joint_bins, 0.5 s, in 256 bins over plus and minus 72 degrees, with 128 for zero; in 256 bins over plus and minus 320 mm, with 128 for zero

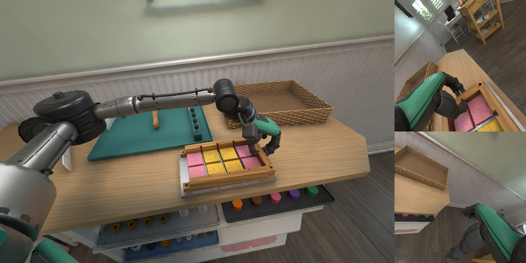R joints 92 78 -34 112 -94 103 -151, 444 -358 293, 0 0 -100, 100 0 0, 96, tips 15 -12 123, 21 106 124, 4 106 125, -13 107 122, -28 104 102. L joints 99 42 -87 108 83 -52 7, 511 3 52, 4 -3 -100, -49 87 -5, 19, tips 15 -29 124, 24 -63 125, 6 -62 126, -10 -41 56, -22 -41 52. Torso joints 190. Base. Head 23 29. Camera 168 36 386, 70 35 -63, 39 -92 -8

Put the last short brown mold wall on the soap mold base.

128 128 128 128 128 128 128 255 128 128 128 128 128 128 128 128 128 128 128 128 128 128 128 128 128 128 128 129 127 128 68 128 128 128 128 127 128 128 127 128 128 129 131 128 129 130 128 128 128 128 128 128
